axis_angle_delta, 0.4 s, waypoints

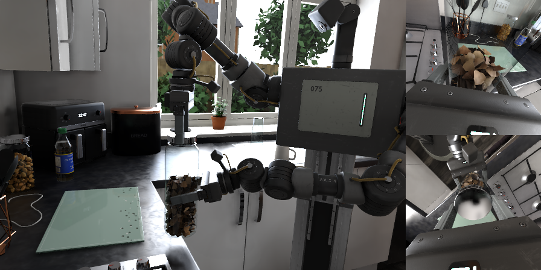R 475 -365 309, 0 1 -100, 94 33 0, 77. L 478 -372 147, 35 -89 -30, -93 -36 0, 91. Camera 1155 -1 473, -89 -40 -20, -41 91 4

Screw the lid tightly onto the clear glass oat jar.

right position: -0.3 0.1 -0.2; rotation: 0.00 0.01 -1.00 38.5; gripper: 6.7
left position: -0.1 0.1 0.2; rotation: -0.20 -0.94 -0.27 0.7; gripper: 8.0
